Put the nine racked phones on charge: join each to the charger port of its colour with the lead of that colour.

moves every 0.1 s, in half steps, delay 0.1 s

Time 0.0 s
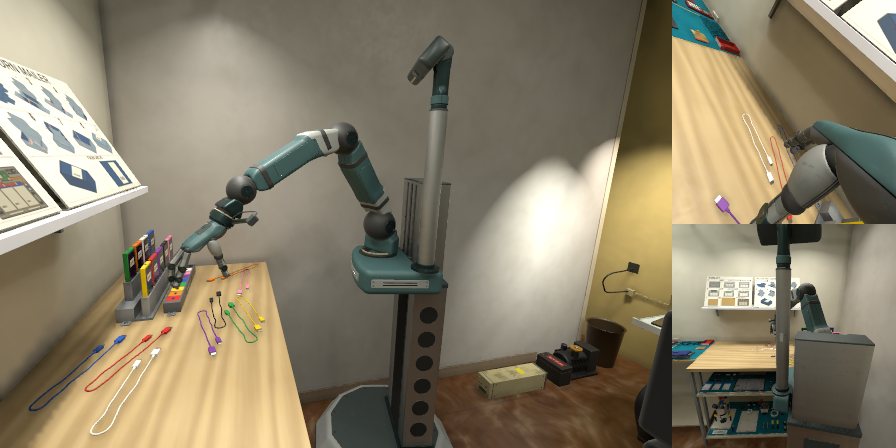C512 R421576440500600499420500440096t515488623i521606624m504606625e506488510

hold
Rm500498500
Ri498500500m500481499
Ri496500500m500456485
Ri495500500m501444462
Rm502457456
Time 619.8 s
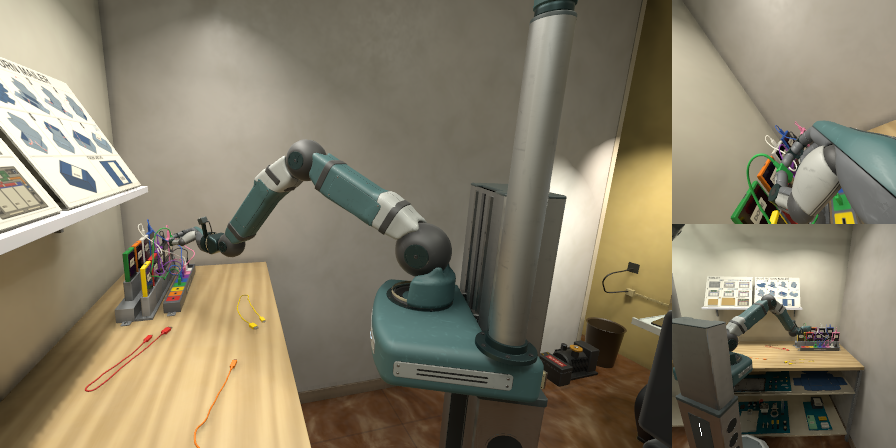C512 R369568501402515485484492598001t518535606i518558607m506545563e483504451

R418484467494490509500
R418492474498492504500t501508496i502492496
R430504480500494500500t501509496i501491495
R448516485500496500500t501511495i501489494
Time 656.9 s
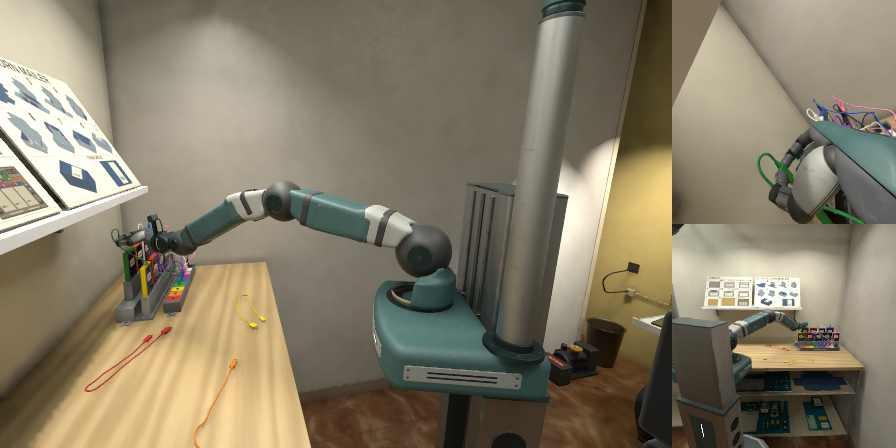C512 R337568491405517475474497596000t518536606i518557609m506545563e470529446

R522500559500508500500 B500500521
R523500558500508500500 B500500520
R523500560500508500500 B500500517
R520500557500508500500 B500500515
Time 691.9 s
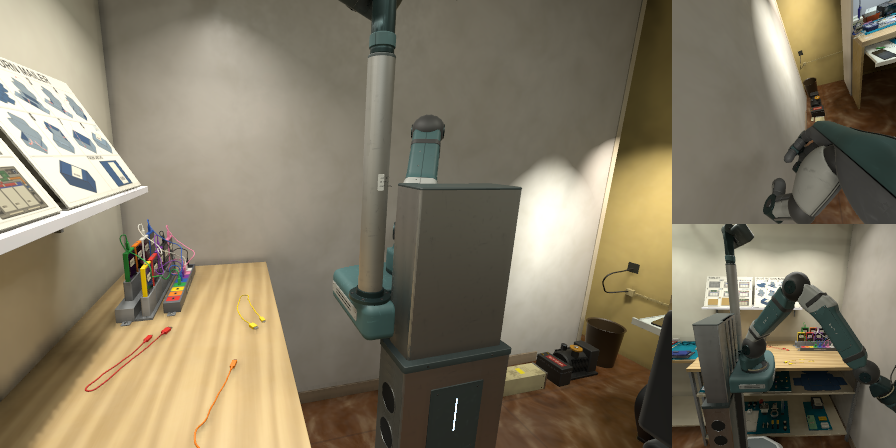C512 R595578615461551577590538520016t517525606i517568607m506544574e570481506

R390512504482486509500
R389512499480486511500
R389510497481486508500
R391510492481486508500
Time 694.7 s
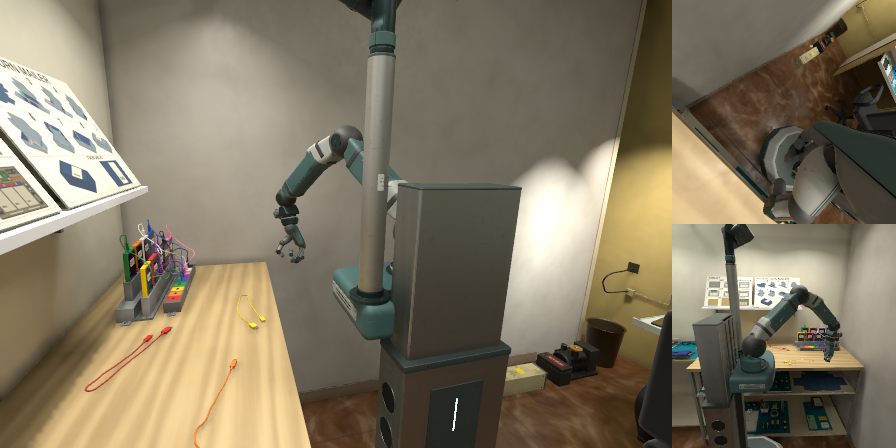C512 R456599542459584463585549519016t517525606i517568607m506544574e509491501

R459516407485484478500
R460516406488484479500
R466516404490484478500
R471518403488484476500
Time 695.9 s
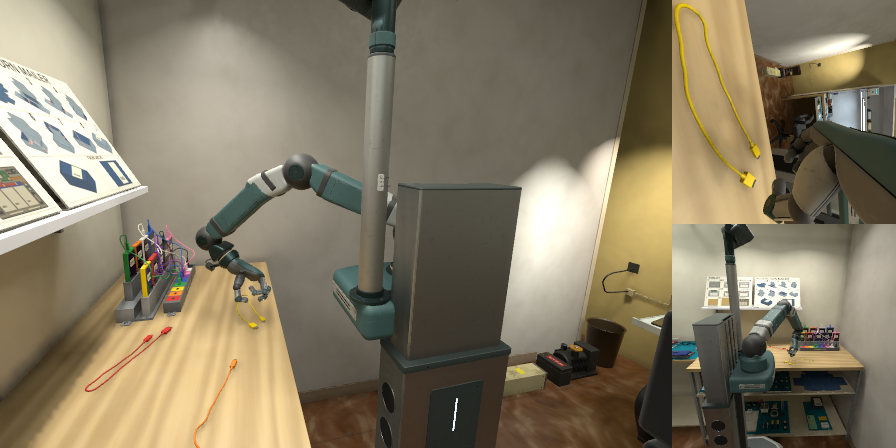C512 R443611474526580446588503547016t517525606i517568607m506544574e476514471

R504520479
R502508496499498498500
R503500503
hold
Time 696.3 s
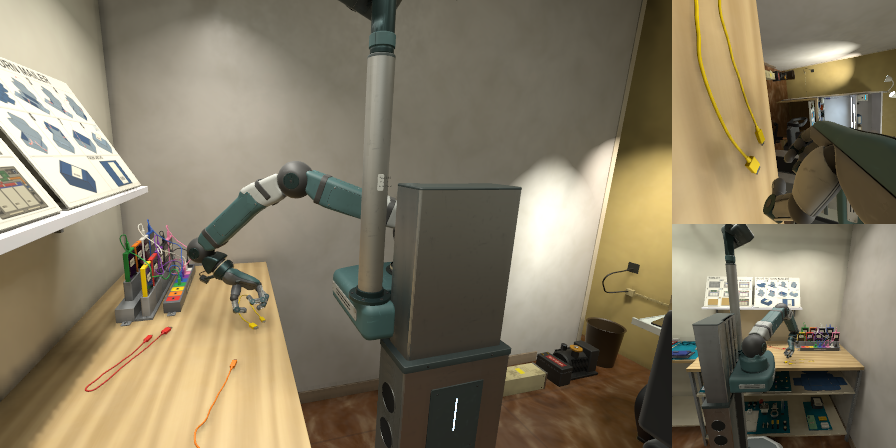C512 R443614471530579446587500549016t517525606i517568607m506544574e475517470

hold
hold
R500522500
R500542500
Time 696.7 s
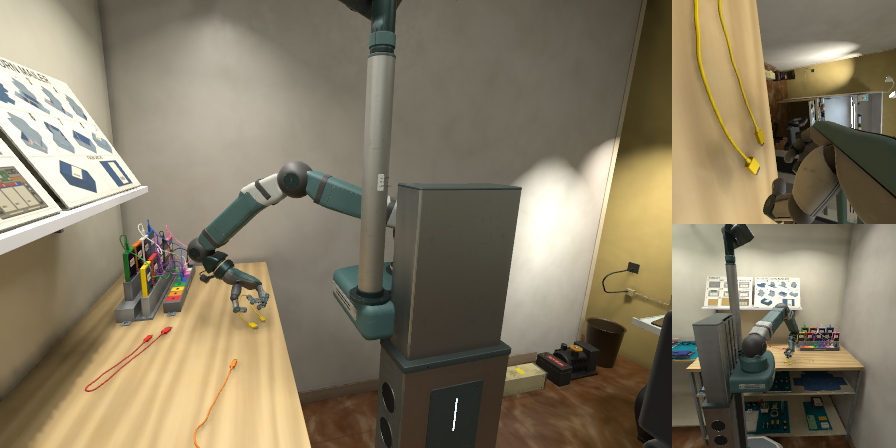C512 R443614471530579446587500549016t517525606i517568607m506544574e475517470

R500534500
hold
hold
hold
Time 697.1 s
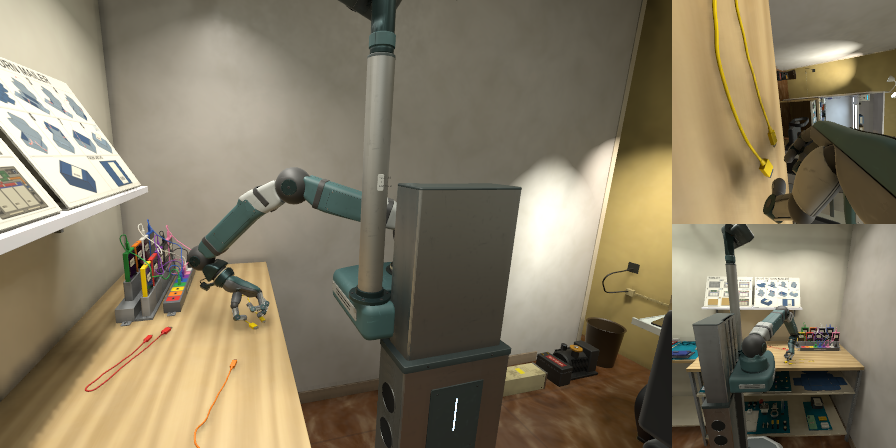C512 R443620471530579446587500549016t517525606i517568607m506544574e473521470

hold
R503510500t500501500i500499500
R504522499t500503500i500497499m500500498
R503526500t500501500i500499500m500499500
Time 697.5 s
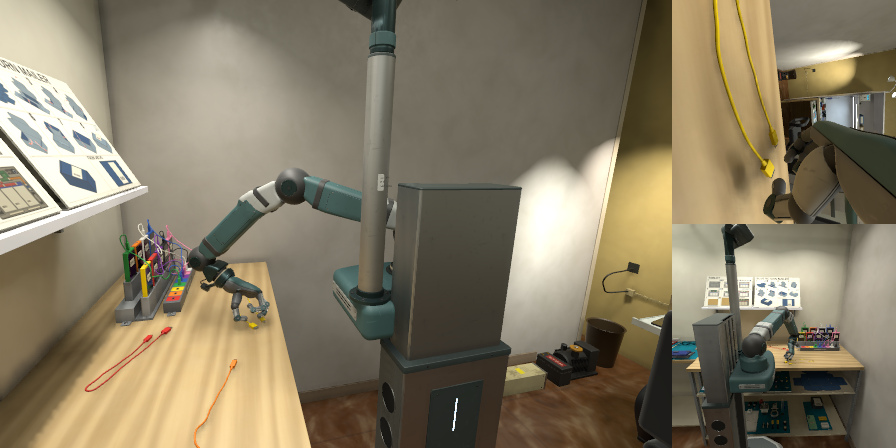C512 R444622471530579446587500549014t517526606i517567607m506544574e473523470

R501522502t500502499i500497499m500500499
R501520502t501500500i500499500m500500501
R502518499t500502500i500497500m500500499
R502512499t500500501i500500501m500500501
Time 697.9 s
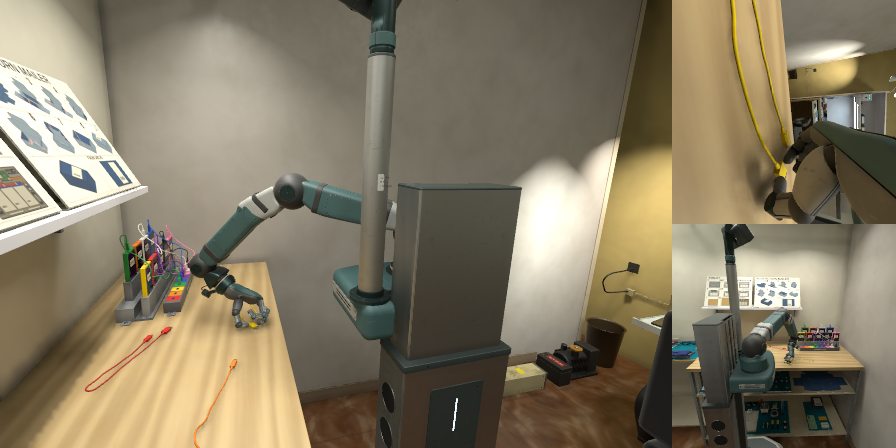C512 R444626471530579446587500549012t517528606i518565607m507544573e472525470

Rt500502500i500498500m500500499
Rt501503499i501496499m500500497
R500506500500500500500
Rm500500497
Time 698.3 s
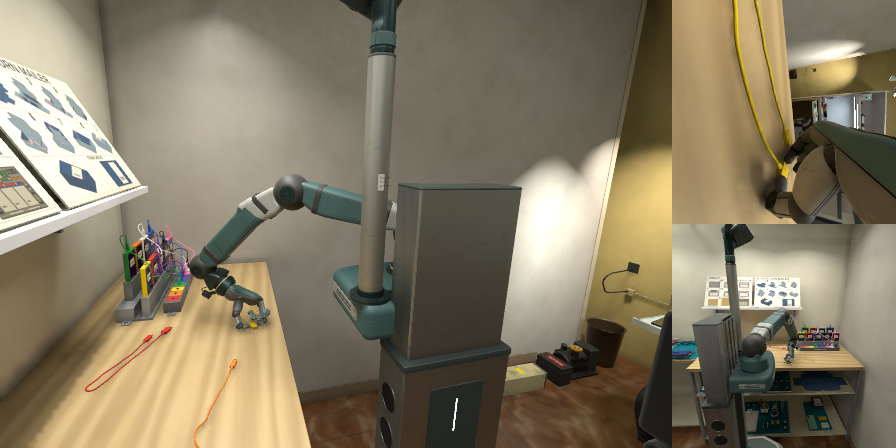C512 R444627471530579447587500549008t517530605i518564606m507544571e472526470

R498504501t501502500m500500497
Rm500500497
Rt501502500i500497500m500500497
Rm500500497
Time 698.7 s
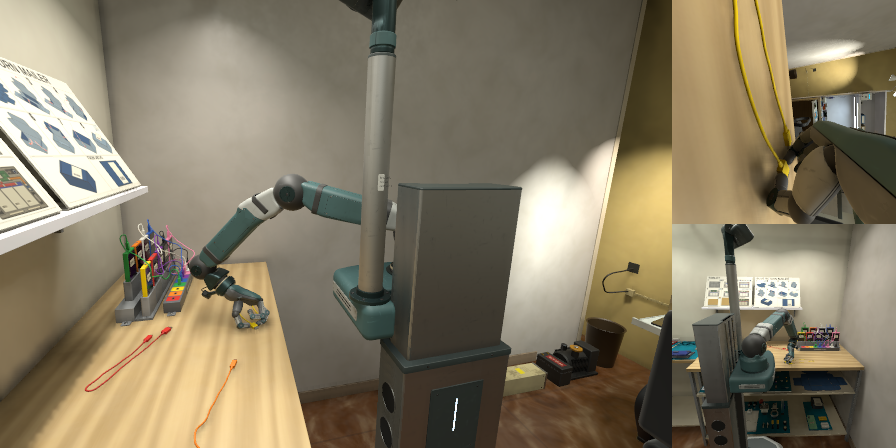C512 R444627470530579447587500549006t517532605i518563605m507544567e472526470

Rt501502500m500500497
R498500501i500497500m500500497
hold
R500500500t500502500i500497500m500501498
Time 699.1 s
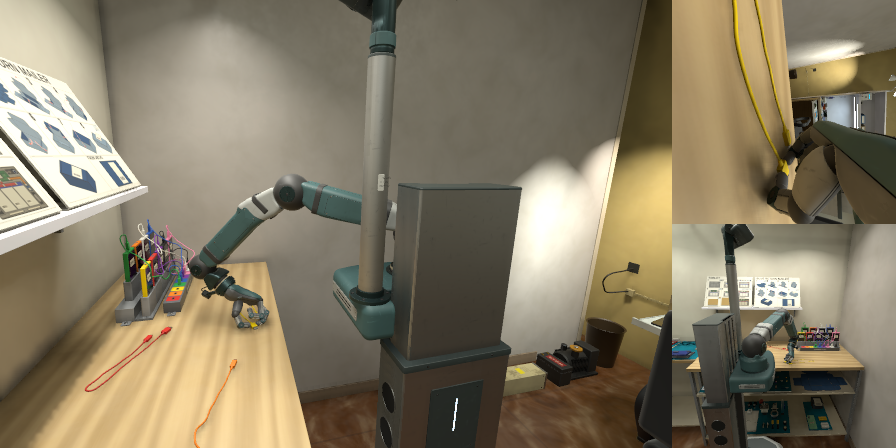C512 R444627471530579447587500549005t518533605i518562606m507544564e472526470

Ri500496500
Rm500501499
hold
Rt500503499
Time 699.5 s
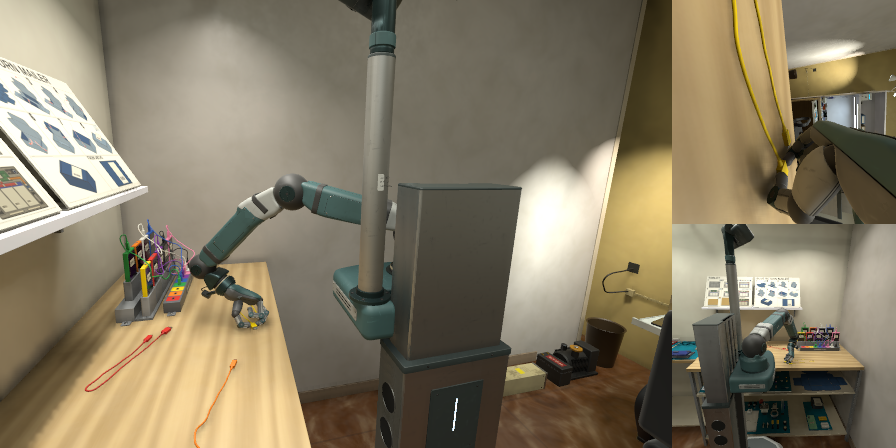C512 R444626471530579447587500549005t518533605i518561607m507545563e472526470

hold
Ri501496499
hold
R501488502t500506498i501493497m500500501
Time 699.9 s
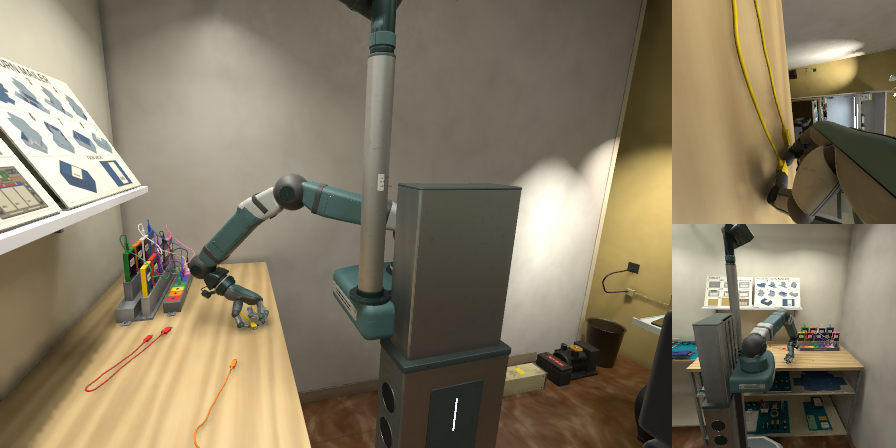C512 R444626471530579447587500549004t518533605i518561607m507545563e472526470

R501466502t501510496i502489495
R500444503498500501500
R495428507495498504500t500506498i501493497m500500499
R488416514488492510500t500505498i501494497
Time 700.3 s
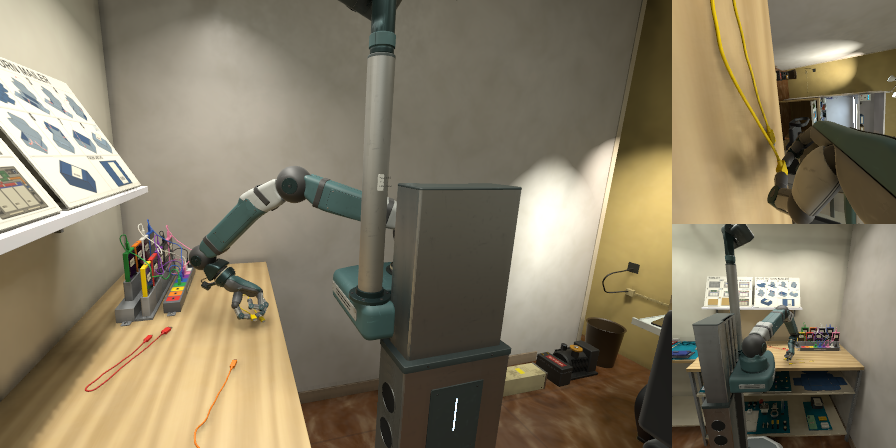C512 R443616471529579446587502550004t518533606i518560608m507545563e475518470

R482408525481486518500t500506497i501493496
R476404534474482526500t501508497i502491495
R476404540473476530500t501509496i502490494
R476410540472472533500t501510495i502489493
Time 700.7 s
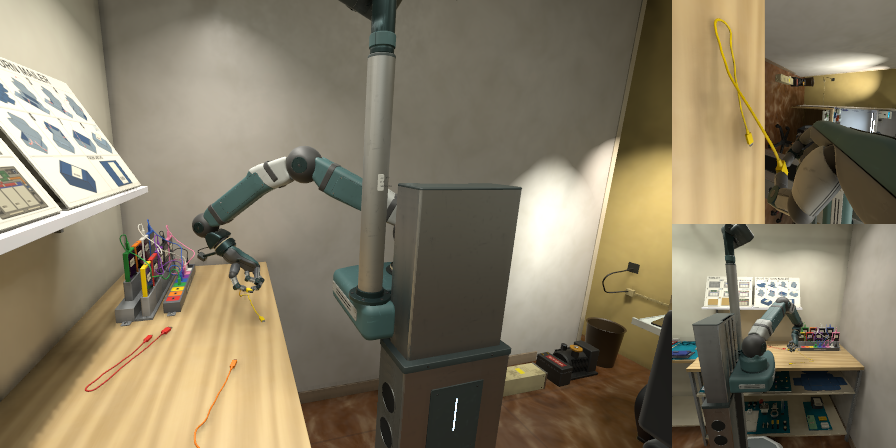C512 R439598477524574437579522557004t517533606i518560608m507545562e480508473

R477420539474468534500t501512495i502488493
R479432538478464536500
R482440538480462536500t501508497i502491495
R485446535483460537500t500504498i501494497
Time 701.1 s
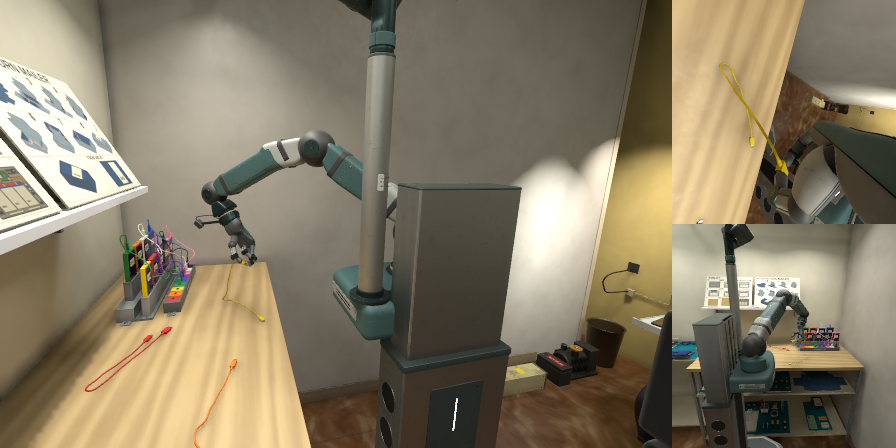C512 R434579486523567429550554568004t518534606i518560608m507545562e490495477

R485448533486458537500
R485452533489456534500t500505498
R485454533494456533500t500504498
R487454531495456532500t500506498i501493496
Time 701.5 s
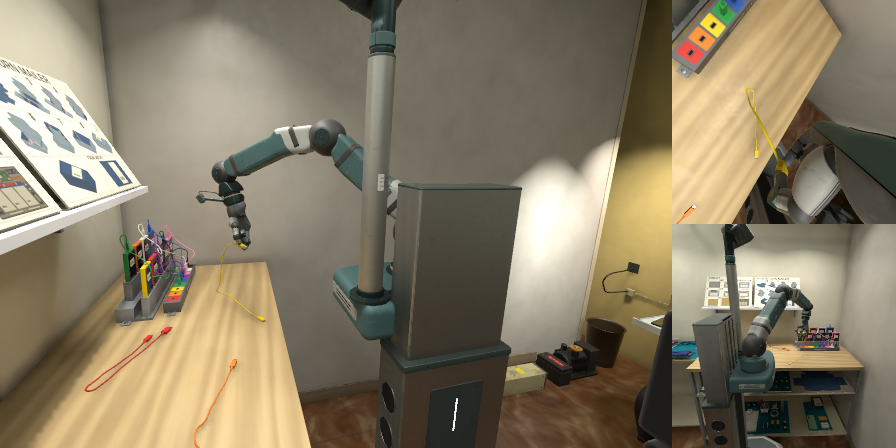C512 R431570492527567431515568572004t518533606i518560608m507545562e495489478

R488452533499454531500t500504498i501494496
R487452531502452532500t500506498i501493496
R488454530504452530500t500507497i501492495
R489454532507452528500t501508497i502491495
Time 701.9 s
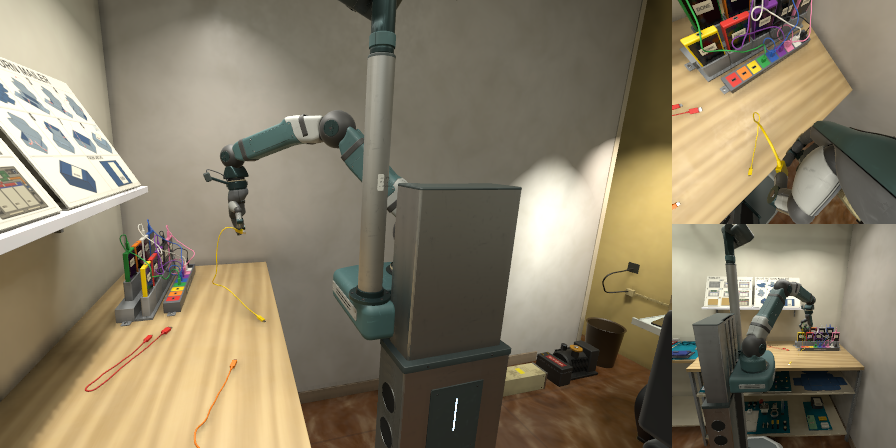C512 R428559500534575444469565569004t517533606i518560607m507545562e503483477

R489452532510452525500t501510496i502490494
R491452533513452526500t501511495i503489493
R492452535516450526500i503488493
R492450538519452523500t501512494i502487492
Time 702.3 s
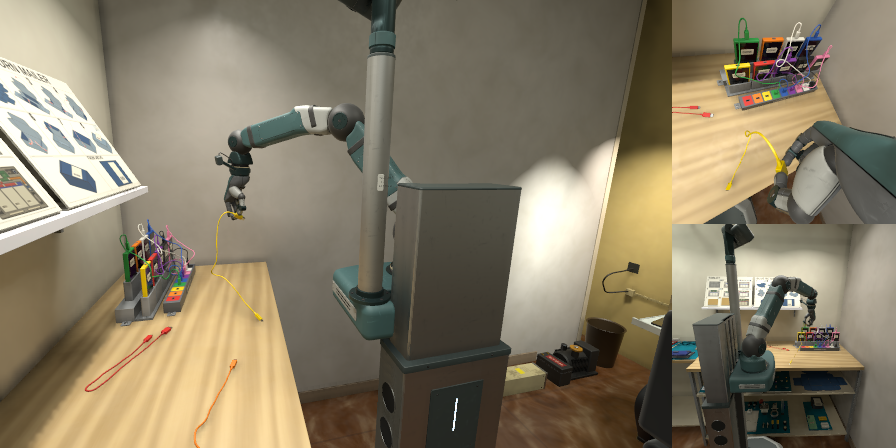C512 R426550507536585461438553558004t518534606i520560607m507545562e507479477

R490448542520454522500
R489446547525454521500
R491442553528456521500t500511495i502489494
R493440562532458521500t501512494i503488493
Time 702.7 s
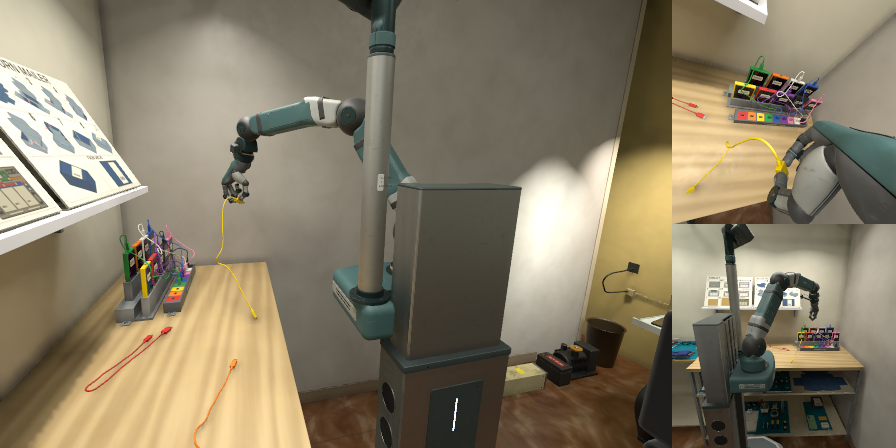C512 R423539518530595488414532539004t518533606i518560607m507545562e513476476

R492438570533462519500t501513494i503487493
R493438580535468515500
R494440585534472514500
R498442587536476512500
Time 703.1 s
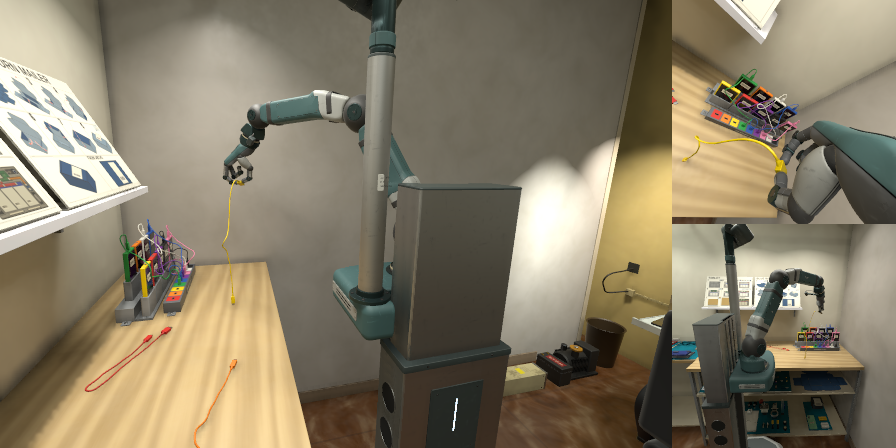C512 R421526535516597519403513520003t517534606i522560608m507545562e517474477

R501442587537478511500
R504444584538480508500
R506452577535484505500
R506460565529486505500
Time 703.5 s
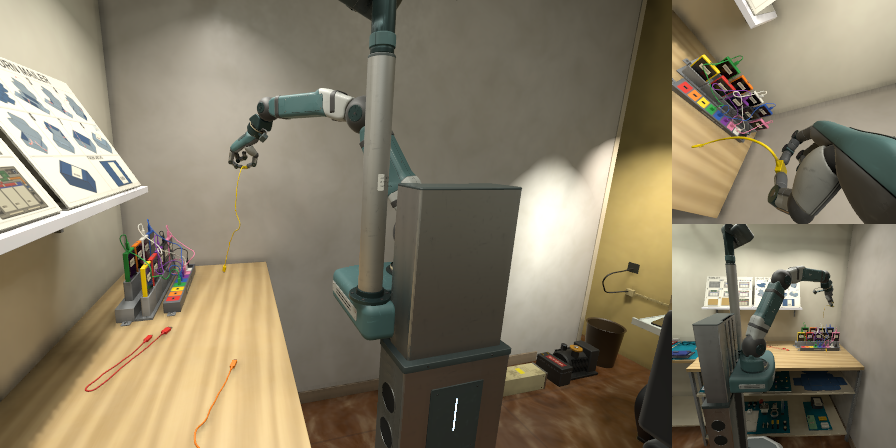C512 R420513554505589546400502506003t517534606i522559608m507545562e519474480

R506468552522490502500
R506480533514494502500
R504492515507498502500
hold
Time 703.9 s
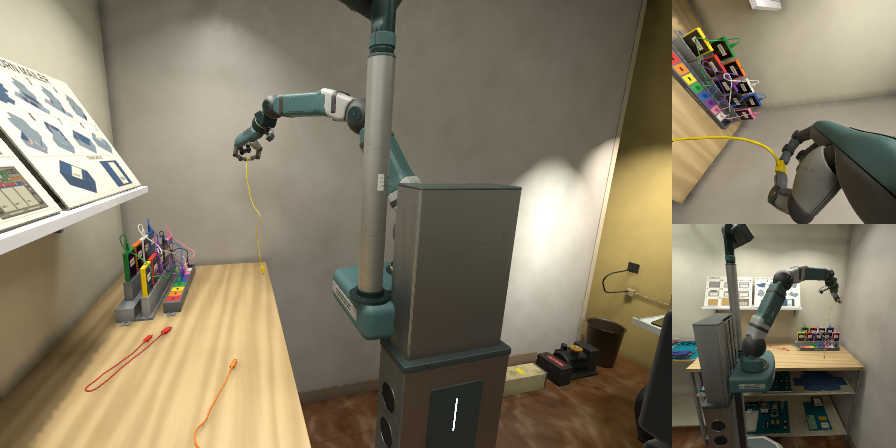C512 R421507564500581558400500500003t517534606i522559608m507545562e520474482

hold
hold
hold
Rt503512494i499487492
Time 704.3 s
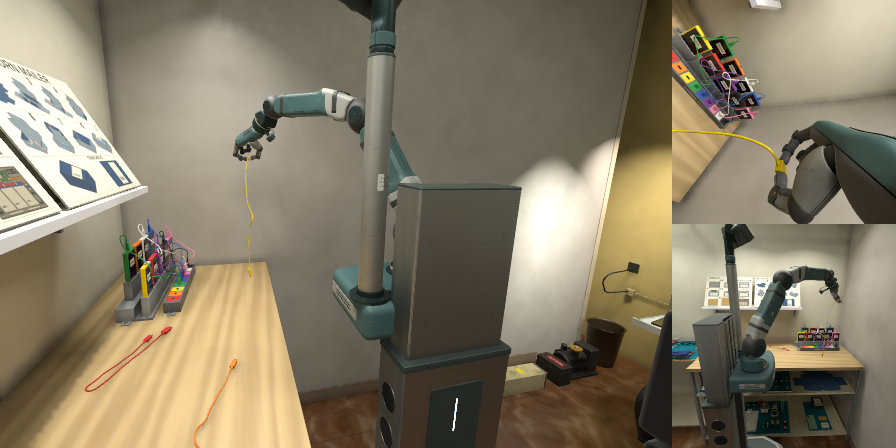C512 R421507564500581559400500500003t517534606i522559608m507545562e520474482

hold
hold
hold
hold
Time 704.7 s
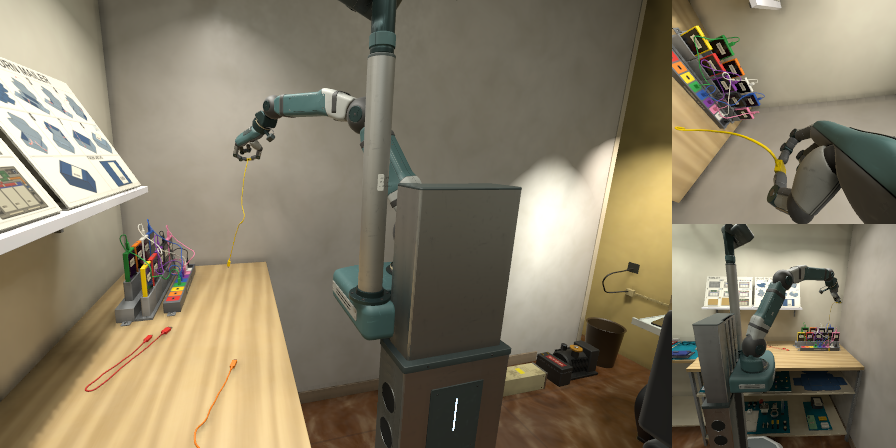C512 R421507564500581559400500500003t518534607i524559608m507545562e520474482

hold
hold
hold
hold
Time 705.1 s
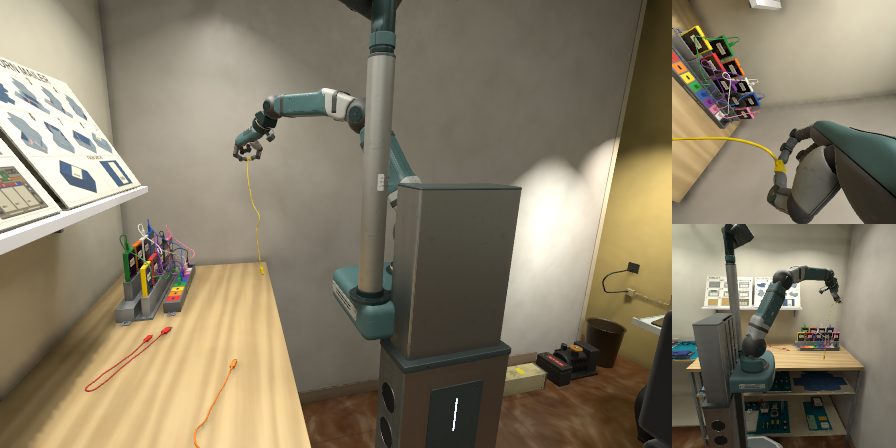C512 R421507563500581559400500500003t518534607i524559608m507545562e520474482

R514500512500502500500
R532500523500506500500
R545498531500508500500t503513494i497487491
R557498536500510500500
